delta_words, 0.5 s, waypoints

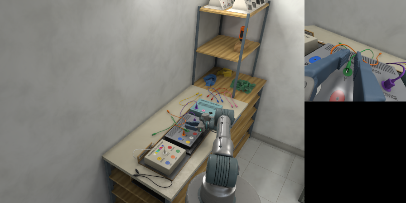R 243 1209 1519, -86 25 43, 45 1 89, 16. Base. Camera 1325, -1 55 83, 100 2 0

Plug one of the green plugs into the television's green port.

R right 17 up 34 near 8 tipnear 15 tipright 31 B500500500
